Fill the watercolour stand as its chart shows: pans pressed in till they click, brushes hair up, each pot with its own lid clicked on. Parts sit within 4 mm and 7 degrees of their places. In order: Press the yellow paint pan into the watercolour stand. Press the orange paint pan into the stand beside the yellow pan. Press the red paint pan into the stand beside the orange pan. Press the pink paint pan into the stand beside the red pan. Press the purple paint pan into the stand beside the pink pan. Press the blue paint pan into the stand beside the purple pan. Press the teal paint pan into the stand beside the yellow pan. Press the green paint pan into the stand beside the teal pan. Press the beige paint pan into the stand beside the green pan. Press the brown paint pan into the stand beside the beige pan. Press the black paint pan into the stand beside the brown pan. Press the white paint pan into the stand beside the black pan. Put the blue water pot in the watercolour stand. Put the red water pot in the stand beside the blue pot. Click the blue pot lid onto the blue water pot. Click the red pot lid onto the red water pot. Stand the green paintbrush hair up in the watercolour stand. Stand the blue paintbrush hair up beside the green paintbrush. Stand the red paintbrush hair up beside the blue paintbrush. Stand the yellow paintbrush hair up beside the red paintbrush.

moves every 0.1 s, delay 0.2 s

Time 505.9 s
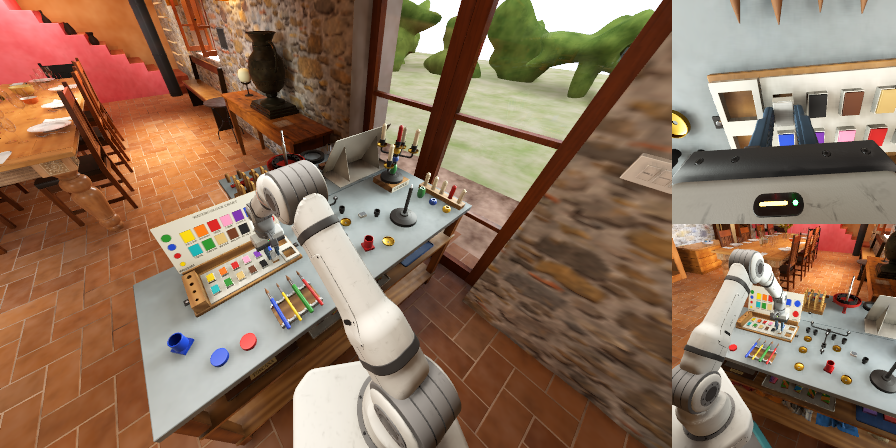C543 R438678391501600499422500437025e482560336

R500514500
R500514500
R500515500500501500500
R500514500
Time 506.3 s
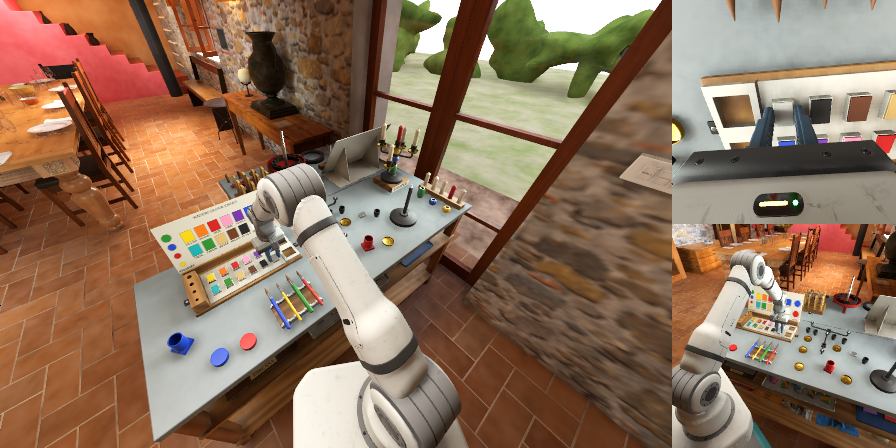C543 R437680392500600500422500437025e481562337

R500509500
R500504500
R500500500
R500498500
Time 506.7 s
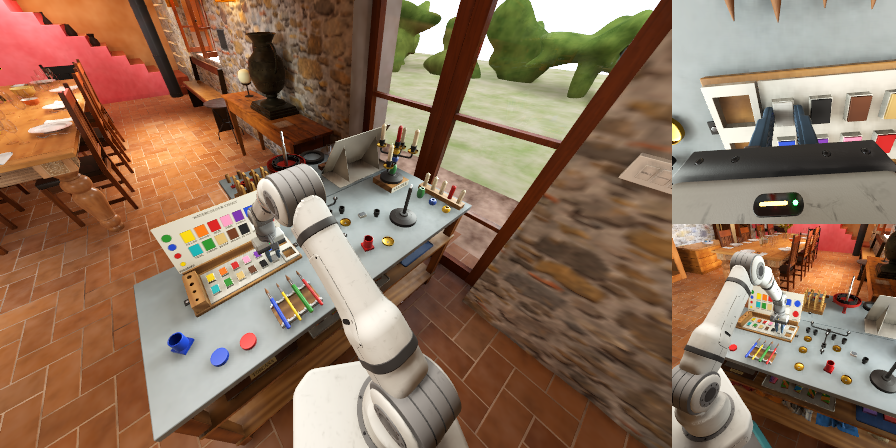C543 R437680392500600500422500438025e482561337

R500497500
hold
hold
R500497500500500500510
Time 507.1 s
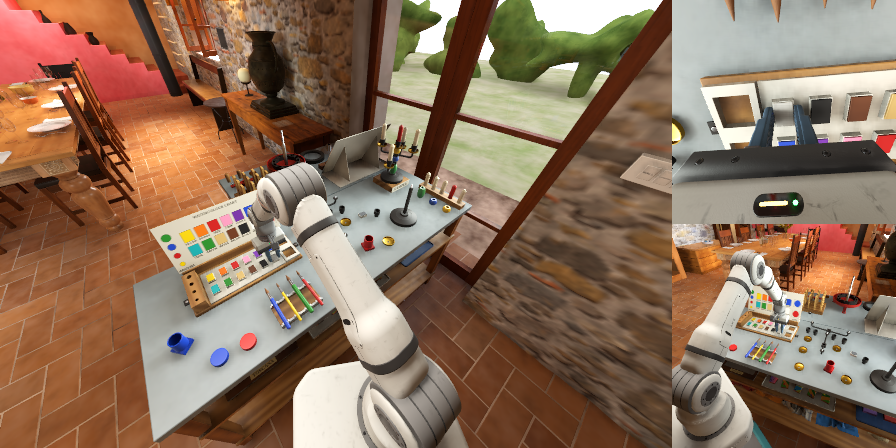C543 R438680391500600500422500438025e482561336

R500497500500500500508
hold
hold
hold
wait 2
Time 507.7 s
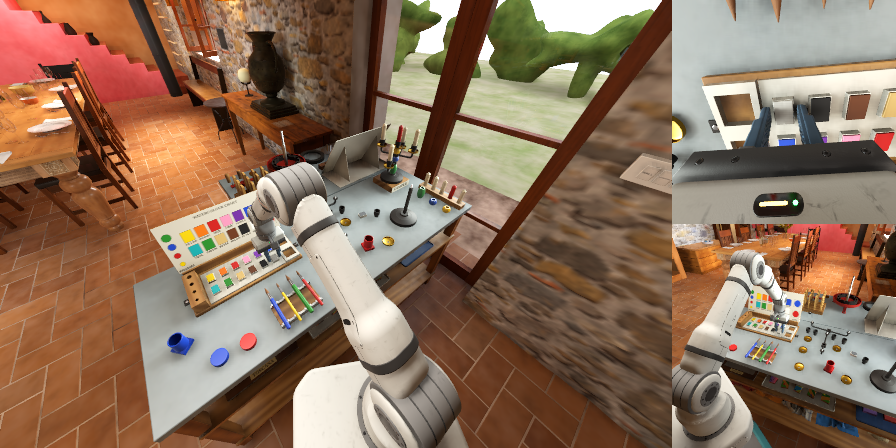C543 R437680391500600500422500438033e482560336

hold
R499487498500499500500
R496474494500497500500
R487469480500494500500
R478476466500490500529
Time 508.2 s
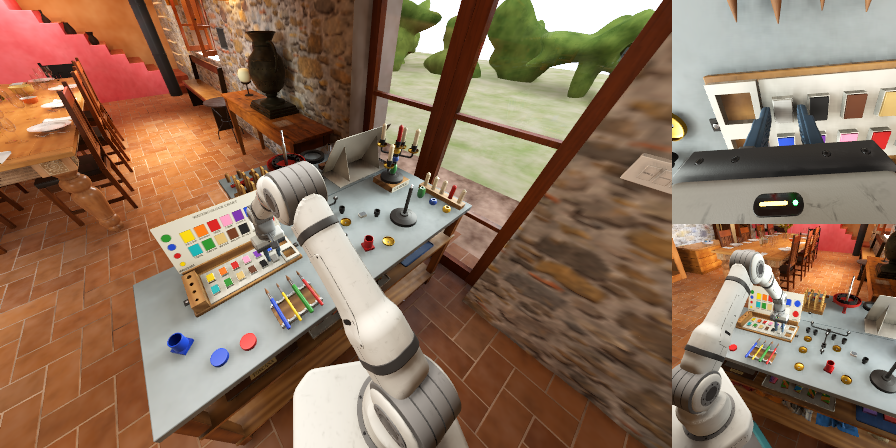C543 R437675390500600500423500436033e483558334

R470485457500488500500
R468491454500488500500
R468496453499488500500
R468497452499488500500
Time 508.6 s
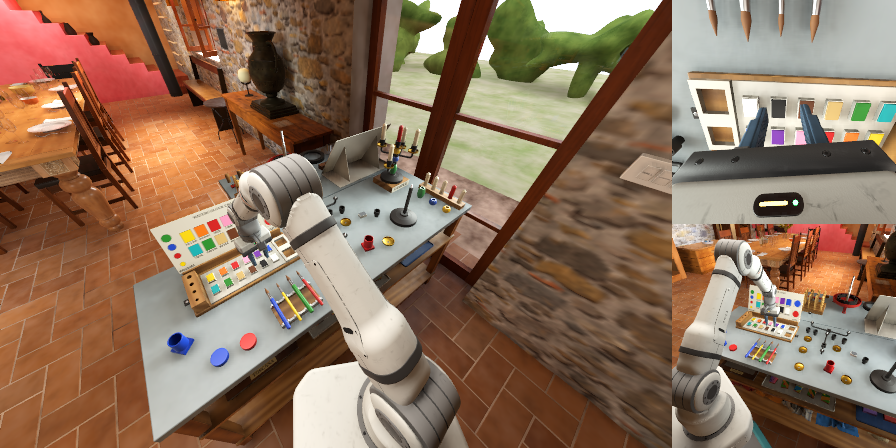C543 R426667375500600500433500426049e479551324

R468497452500488500500
R468497453500488500500
R468498453500488500500
R468498453500488500500
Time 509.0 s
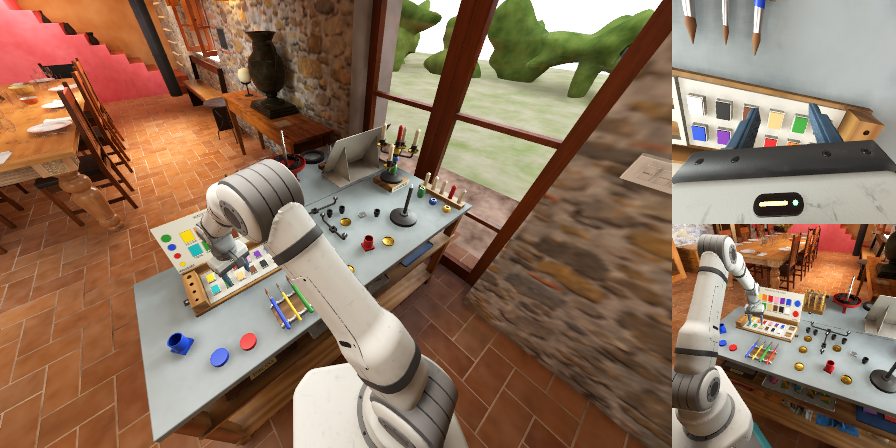C543 R413666355500600500447500415062e473549314

R468497452500488500500
R468497453500488500500
R468498453499488500500
R468498453499488500500
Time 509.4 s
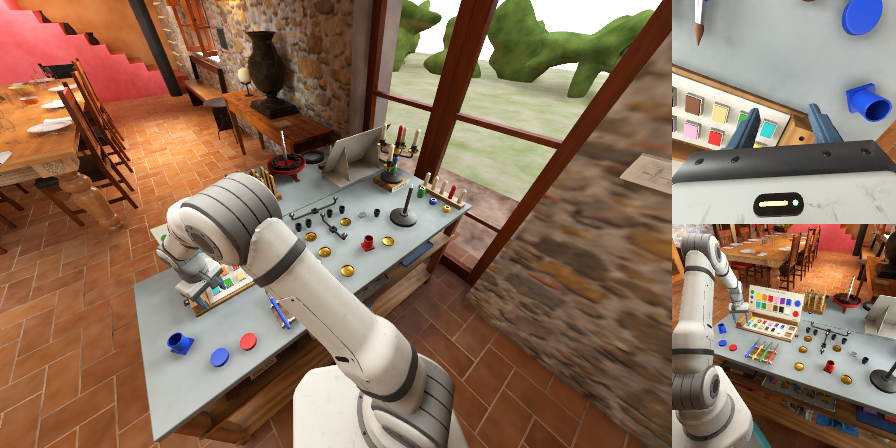C543 R402665338500600500460501408062e468549306

R468499453500488500500
R469500455500488501500
R477506466500491500500
R486509480500494500500
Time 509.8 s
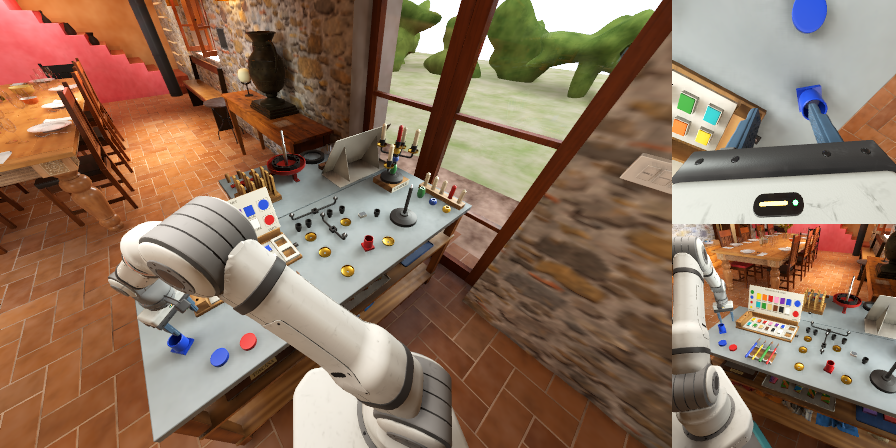C543 R389665318501600501477501403062e462551296

R494507492
hold
hold
hold
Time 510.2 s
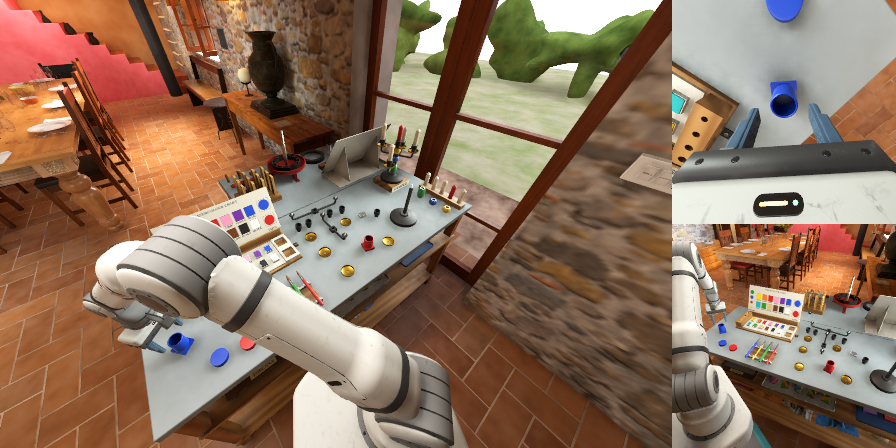C543 R384667310500600501484501401062e457554291

R500506500
R500512500
R500519500499501500500
R500521501
R501518501
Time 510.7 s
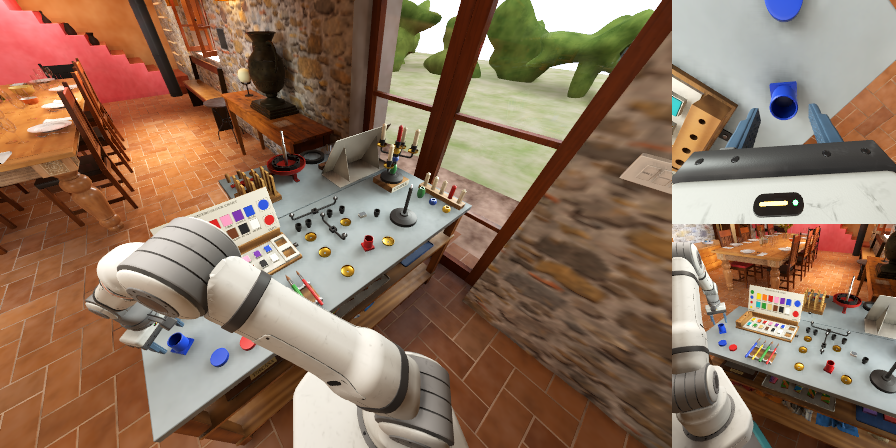C543 R384671310500600500484500401062e456557292

R500512500
R500506500
R500502500
hold
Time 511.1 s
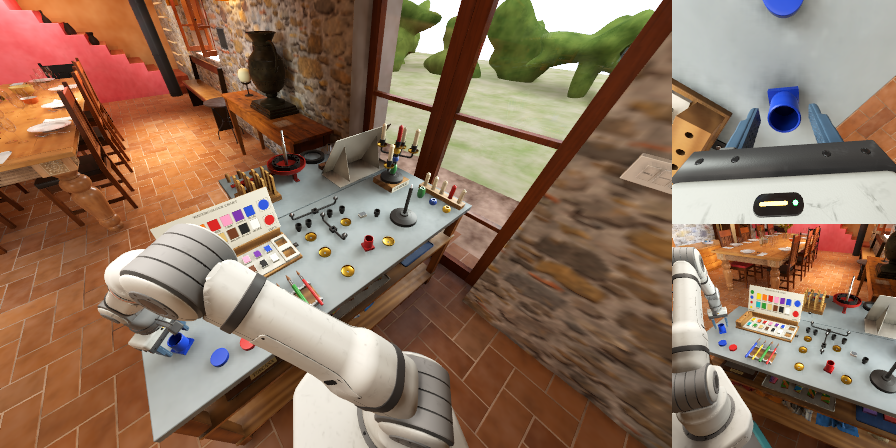C543 R384677310500600500483500401062e454560293

R500499500500500500460
R500500500500500500460
R500500500500500500460
R500500500500500500460
